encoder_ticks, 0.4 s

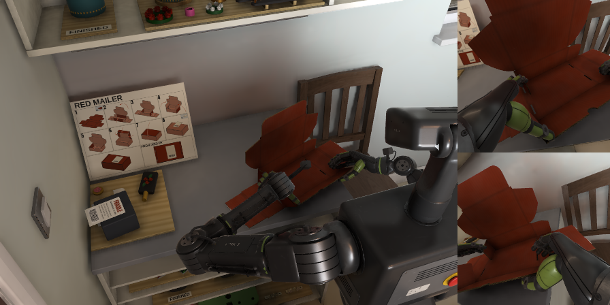R joints 7 28 -8 106 70 -49 26, 487 -128 836, 6 86 -51, 100 -2 8, 60, tips 15 9 124, 21 84 125, 4 84 126, -12 85 122, -28 86 109. L joints 49 46 -65 125 31 -74 94, 445 89 836, 3 -43 -90, -98 -20 6, 96, tips 26 7 124, 23 -132 106, 3 -131 108, -13 -131 105, -30 -124 85. Torso joints 362. Base. Camera -335 487 1794, 72 -19 -66, -29 -96 -3
2129,2365,1957,3256,2839,1492,2342,60,15,9,124,21,84,125,4,84,126,-12,85,122,-28,86,109,2601,2567,1304,3474,2402,1203,3113,96,26,7,124,23,-132,106,3,-131,108,-13,-131,105,-30,-124,85,362,0,0,2048

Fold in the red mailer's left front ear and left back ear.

2129,2365,1956,3256,2839,1491,2343,56,15,10,124,21,79,125,4,79,126,-12,80,122,-28,82,109,2613,2563,1311,3462,2441,1197,3103,96,25,6,124,22,-131,106,4,-132,108,-13,-131,105,-31,-125,83,362,0,0,2048
